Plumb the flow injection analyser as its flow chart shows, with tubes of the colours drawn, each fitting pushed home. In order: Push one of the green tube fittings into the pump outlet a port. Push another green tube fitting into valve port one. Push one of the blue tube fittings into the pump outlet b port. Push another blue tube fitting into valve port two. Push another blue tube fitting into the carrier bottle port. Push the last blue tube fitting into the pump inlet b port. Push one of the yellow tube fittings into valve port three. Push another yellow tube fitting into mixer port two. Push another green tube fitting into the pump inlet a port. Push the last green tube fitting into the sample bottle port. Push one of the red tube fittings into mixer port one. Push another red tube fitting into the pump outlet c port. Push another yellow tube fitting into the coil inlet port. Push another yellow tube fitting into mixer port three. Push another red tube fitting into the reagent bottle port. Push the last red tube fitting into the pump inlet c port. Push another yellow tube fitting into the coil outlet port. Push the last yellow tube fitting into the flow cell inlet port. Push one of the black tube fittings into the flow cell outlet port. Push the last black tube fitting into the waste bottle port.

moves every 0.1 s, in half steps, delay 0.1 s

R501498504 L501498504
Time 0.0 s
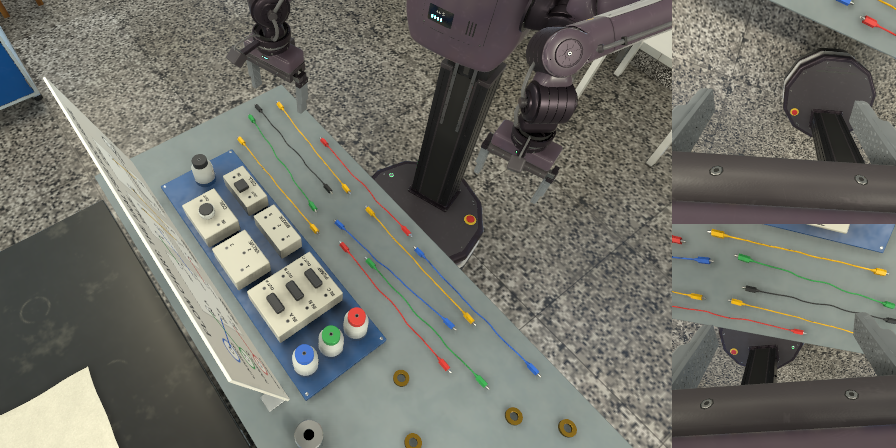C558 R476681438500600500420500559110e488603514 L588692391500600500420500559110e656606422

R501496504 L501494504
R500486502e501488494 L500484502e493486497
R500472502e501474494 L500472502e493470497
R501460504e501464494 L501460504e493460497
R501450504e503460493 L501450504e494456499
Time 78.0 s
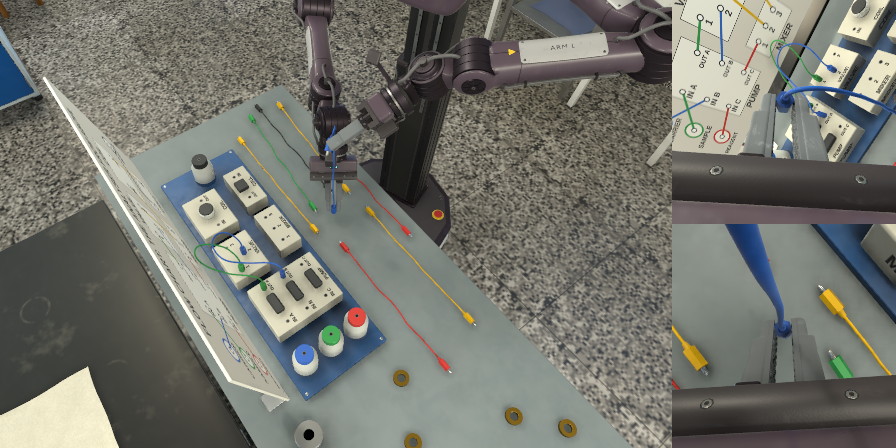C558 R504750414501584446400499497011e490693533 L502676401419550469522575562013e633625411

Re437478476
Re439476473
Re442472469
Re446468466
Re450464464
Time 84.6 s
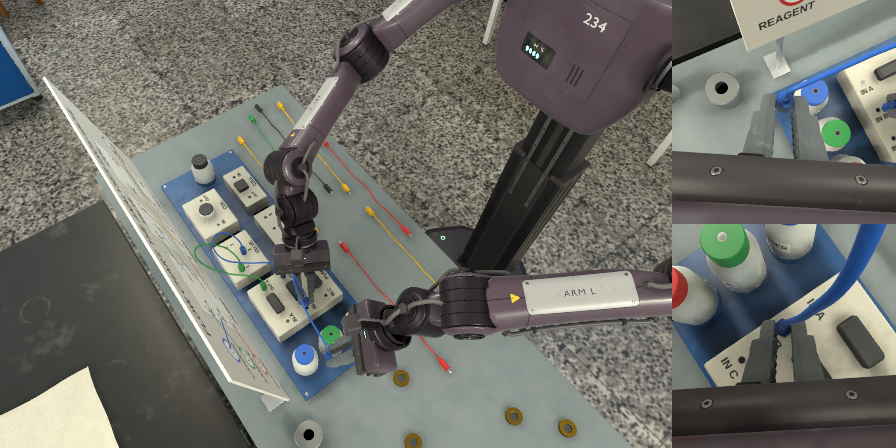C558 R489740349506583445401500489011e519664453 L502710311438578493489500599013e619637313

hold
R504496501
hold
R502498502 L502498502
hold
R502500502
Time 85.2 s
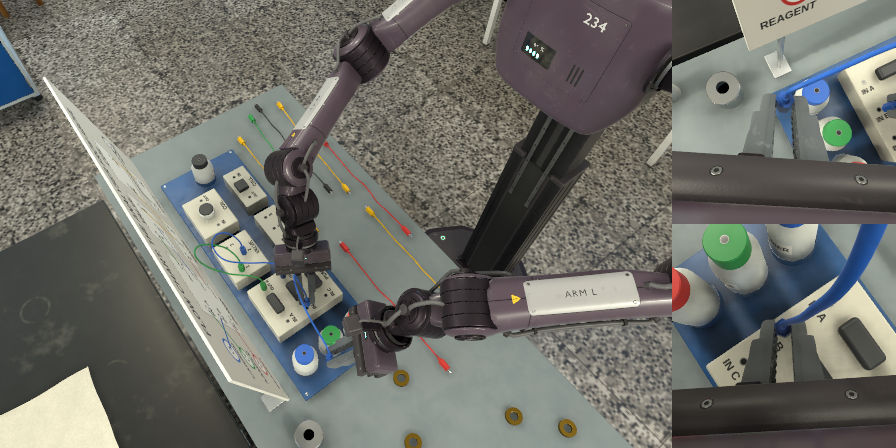C558 R489740349506583445401500489011e519664453 L502710310438578493489500599013e619637313

R500508502
R501516504
R501522504
R503526506
R503528508
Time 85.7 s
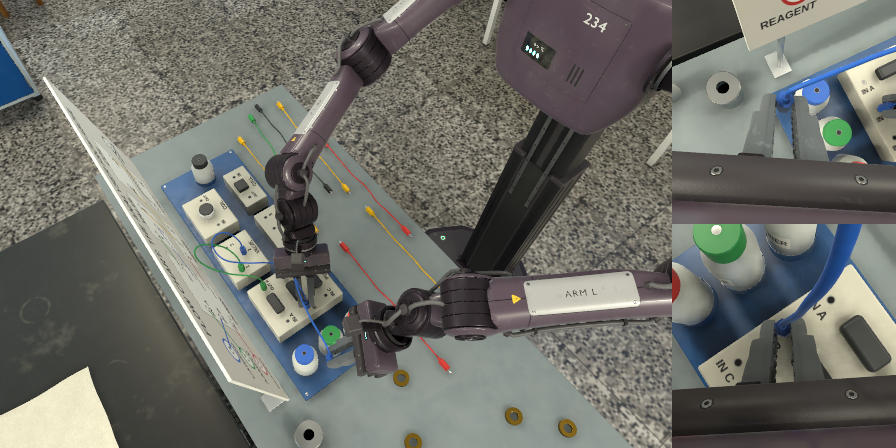C558 R489743349506583445401500489011e520664451 L502710310438578493489500599013e619637313

R501530508
R501528508 L500500500
R501516508
R503508506
R503502504
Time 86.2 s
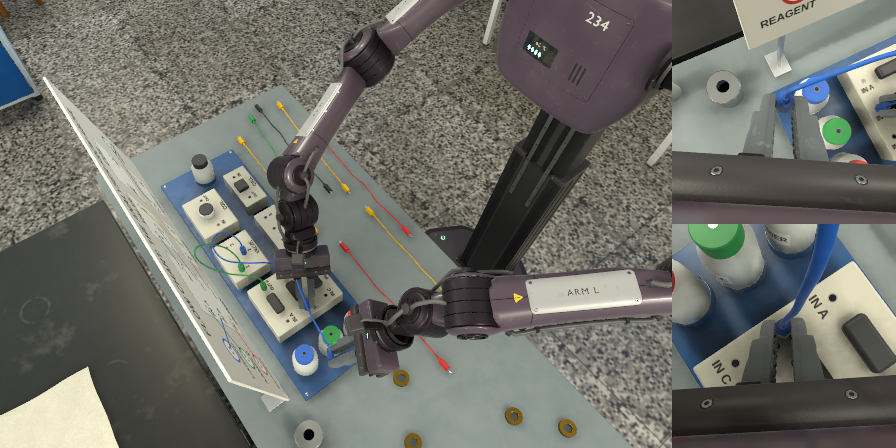C558 R489745349506582443401499489011e521664450 L503710310438578493489500599013e619637313

hold
hold
hold
hold
R502498502500500500500
hold
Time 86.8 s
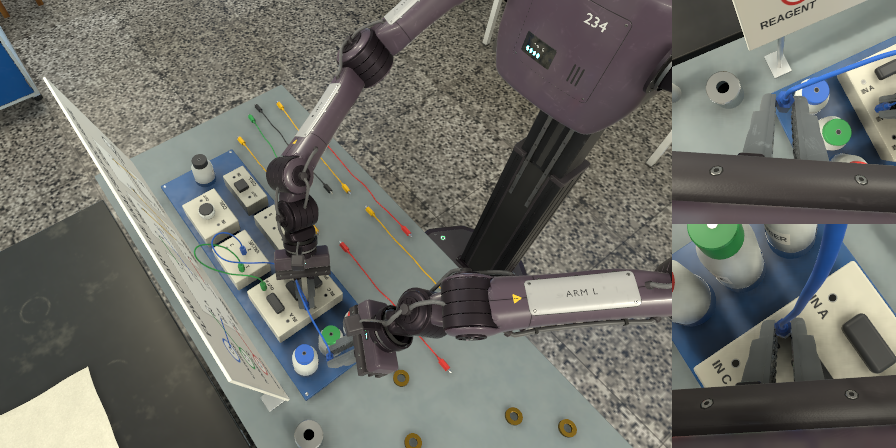C558 R489745349506583445401500489011e520664450 L502710310438578493489500599013e619637313

hold
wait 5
R502498502500500500510 L499500504
R502500502 L497502505
L497502507
L497502507
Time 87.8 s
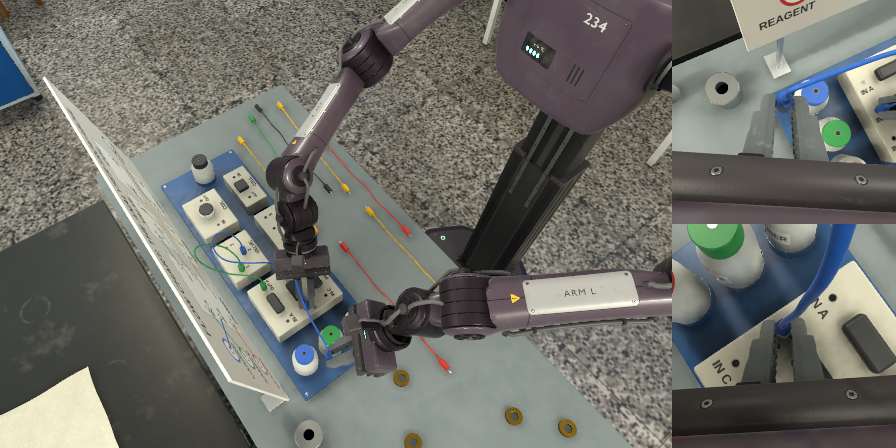C558 R489745349506583445401500489015e520664450 L502710311438578493489500599013e619637314

L497502507
R503492506 L497502507
R503472518 L497502509
R500446528 L497502509
R498418537 L497500507
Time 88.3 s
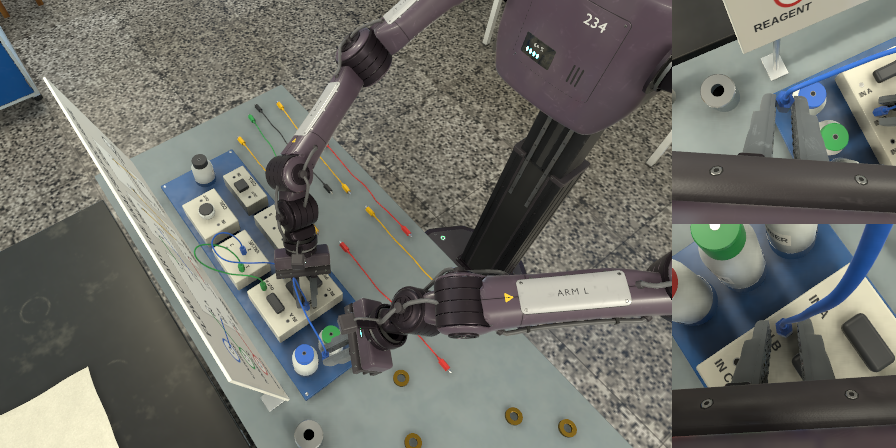C558 R489743350506583445401500489021e520665453 L500711312438578493489500599013e617638314

R500400536502500498503 L495502507
R503390530 L490506514
R510392527 L481514521
R522424547500500500500 L467532532
R532460570 L454550544
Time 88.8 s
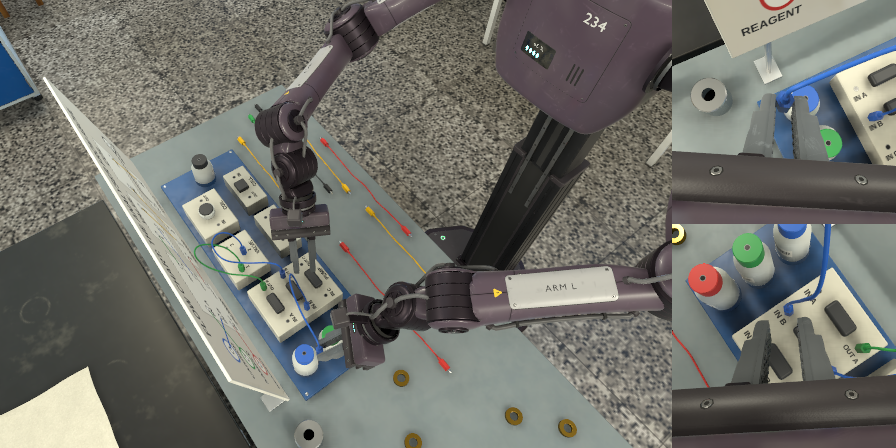C558 R489720358506583445401500489021e514660466 L498713314438578493489500599013e614640316

R532486576 L463558536
R529496566 L483558521
R526500550 L497548507
R522500533 L504536499
R512498514 L506518497
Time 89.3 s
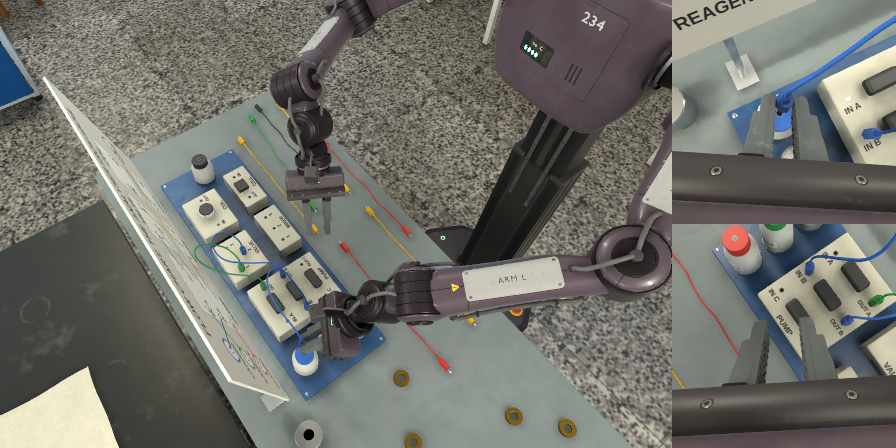C558 R497712376506583445401500489024e515661484 L489728322438578493489501599013e604647325

hold
L502498500
R502500502 Le488492504
hold
hold
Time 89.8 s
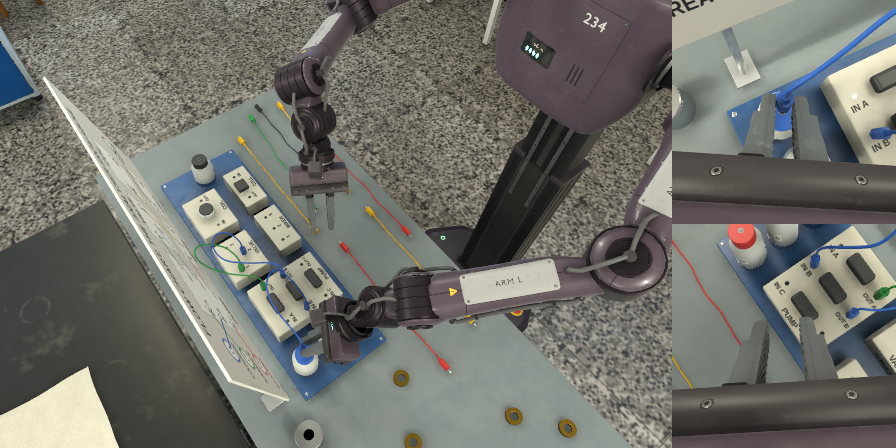C558 R498712377506583445401500489024e516661486 L489731321438578493489500599013e603648326

hold
L506504501
L508512501
L506522501
L506526501
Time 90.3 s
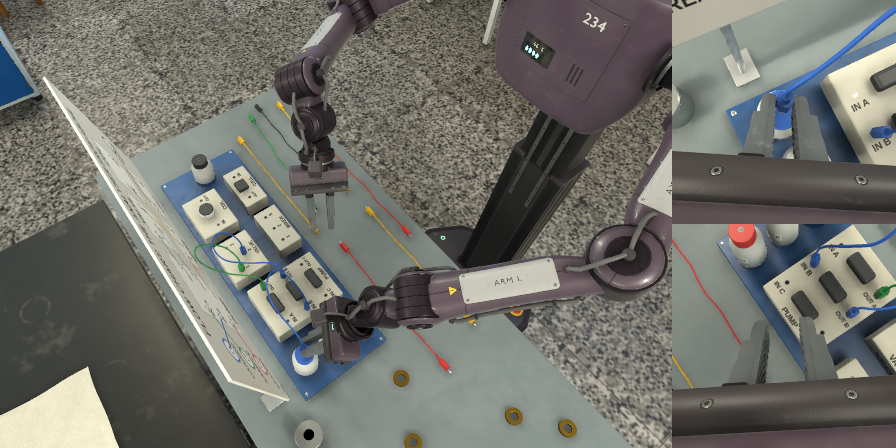C558 R498712378506583445401500489024e516661486 L490732322438578493489500599013e603648326

L507524503
L509528503
L511528502
L509524503
L509508503
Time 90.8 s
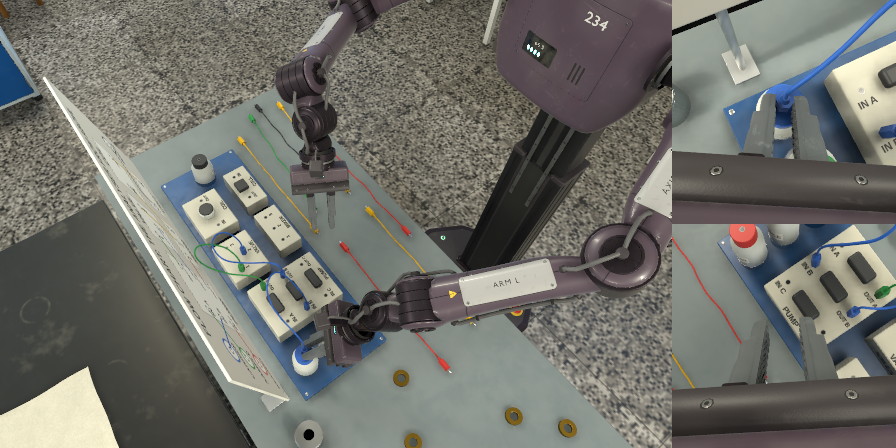C558 R498712378506583445401500489024e516661486 L490736321436577492489501599013e603651328

L504500501
L504498501501500496500
hold
hold
R493500519507498505500 L504498501500500500510
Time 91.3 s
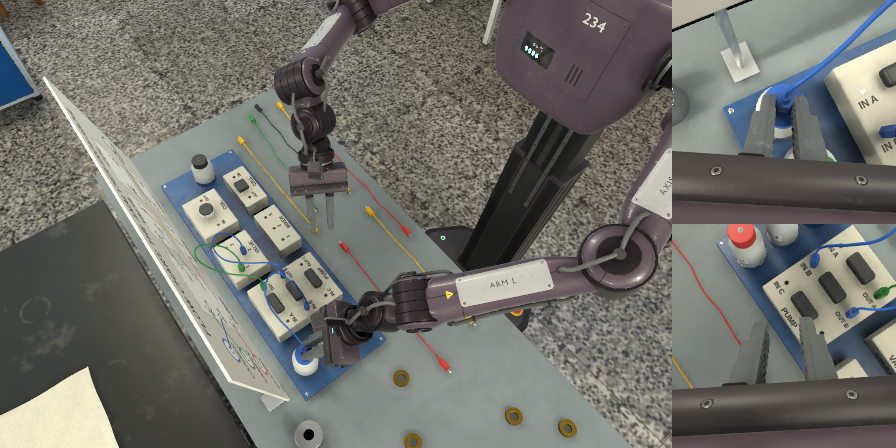C558 R498712377506583445401500489024e516661486 L490736321438578493489500599013e603651328

R482504539512494512500 L504498501500500500508
R470506555517490518500
R464508569522488521500
R458510578524488522500
R456512582524486524500 L506492501
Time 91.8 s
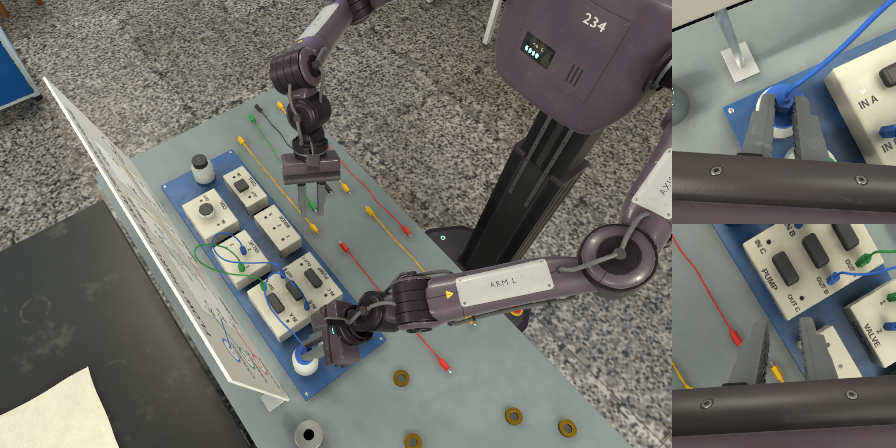C558 R491714389499590456402490482024e514656490 L490737321438578493489500599021e603651328

R455512586526486526500 L519470503
R455512586527486528500 L533444503
R455512584529486528500 L541418504
R455514584528484526500 L543398505500500500526e542454457
R455518584530484525500 L542392509e539452463
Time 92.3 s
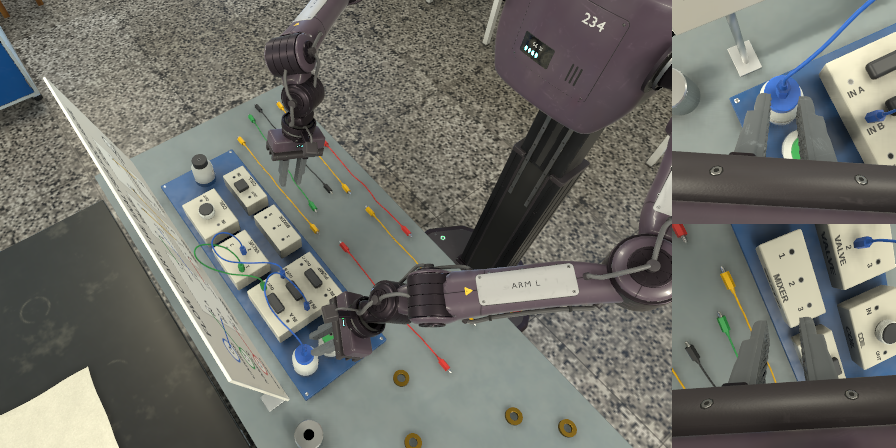C558 R478718412480596478410474464024e513650498 L495726322438578493489500599021e611646320

R455522586532486523500 L545404517502502498500e540456469
R454526582534486521500 L572454529
R456530582537484518500 L600502541501500496500
R460532579539484518500 L615528546501500496500
R460534577537484518500 L617532546501500496500e575504488
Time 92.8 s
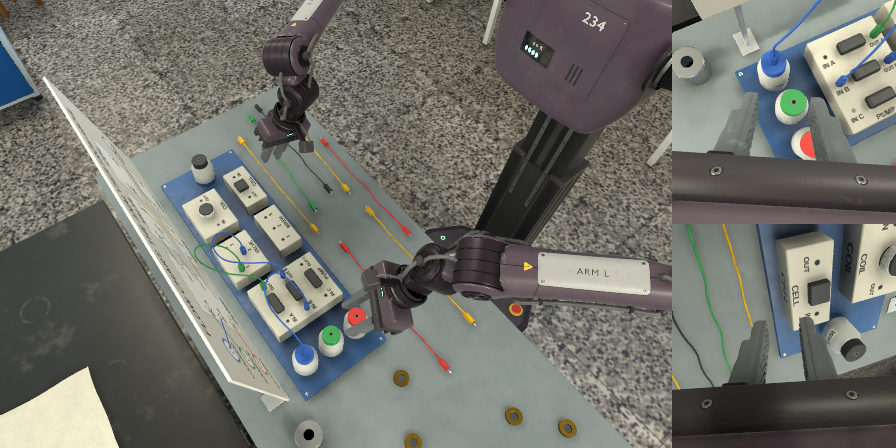C558 R466724433464593501422471445024e514647503 L510708327439579493489500599040e627638311

R460536577537484518500 L617534546501500494500e571498491
R460534577537484516500 L615534546
R463532571535486515500 L613536547501500496500
R466530564533488515500 L611534547501500496500
R470526555529488514500 L604530544501500496500
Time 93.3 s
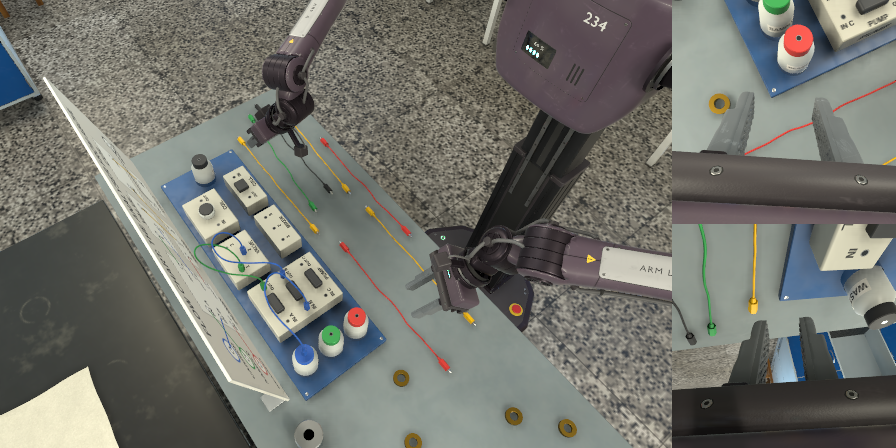C558 R454733455448581526436483425024e515647504 L541717340442581493489500599047e649639309

R475522547524488512500 L593526538501500496500
R478518540520490511500 L580522532e548490508
R483516533516492510500 L567520526500500498500
R486512527511494506500 L550514518500500498500
R491508520509496505500 L535510515
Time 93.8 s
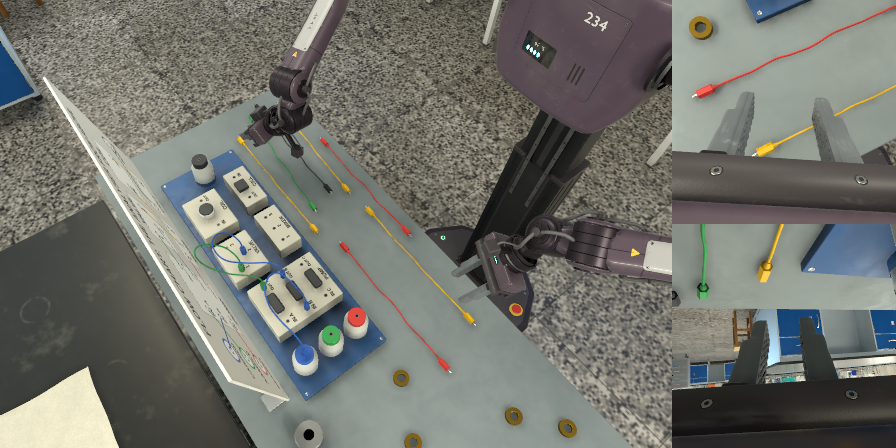C558 R446741470436566539445497416024e515647504 L568725351445584494489500599047e665638312

R498504511 L520506509
hold
R502498500500500500500
hold
R502500500500502500500
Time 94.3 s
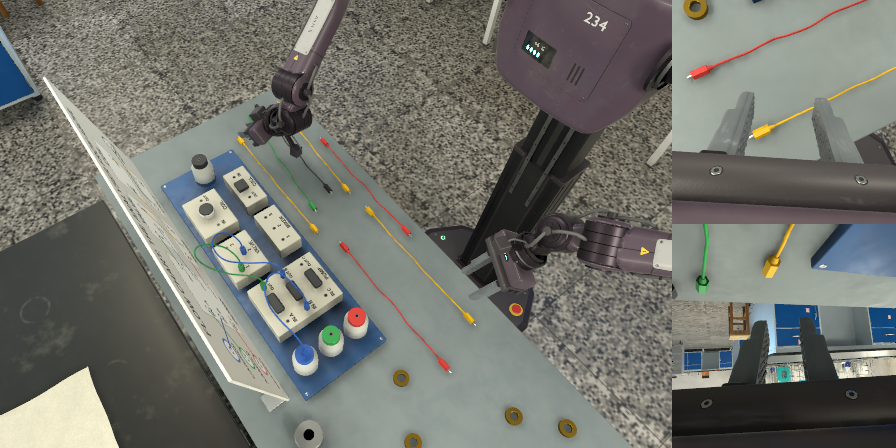C558 R444742472434563541447499415024e515647504 L572726353446584494489500599047e668637313

R497510505500512500500
R492524511500522500500
R488536514500532500500 L502500500
R486540516502536500500e497548421
R490538516502534500500
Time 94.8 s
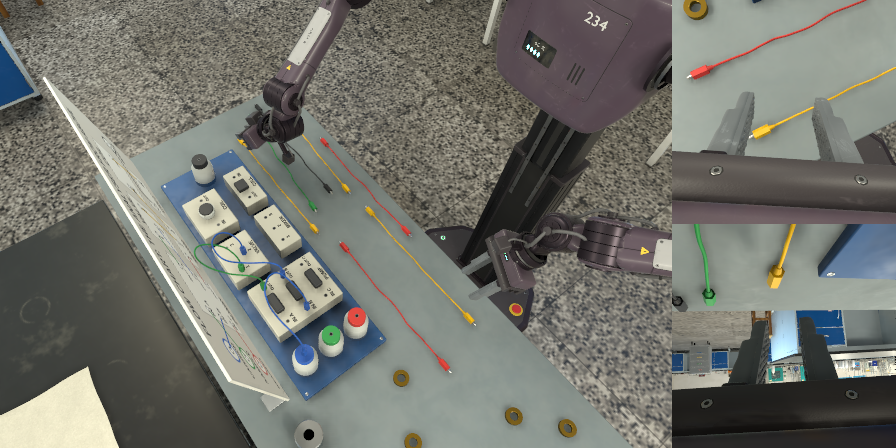C558 R442747474441563551434499425024e515654496 L572726353446584494489500599047e668637313

R492530511500530500500
R496530511500518500500
R498528511
R497520509
R499514504498500500476
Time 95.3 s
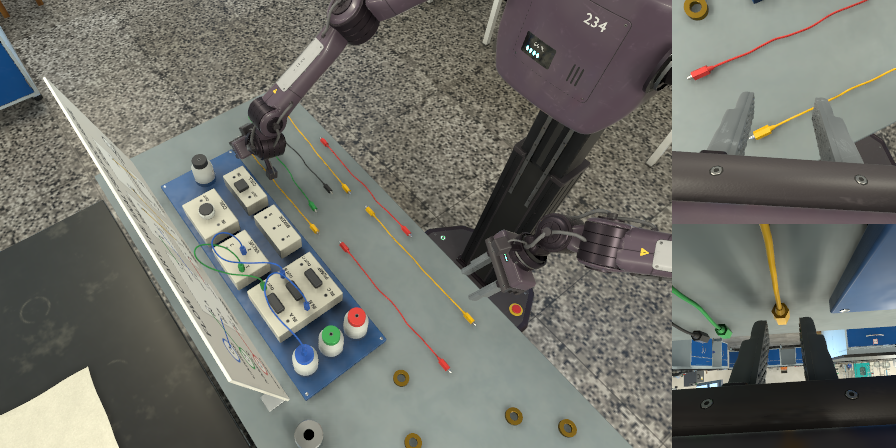C558 R439757478454563563420501440024e515662480 L572726352446584494489500599047e668637313

R500506502
hold
hold
R502498502
hold
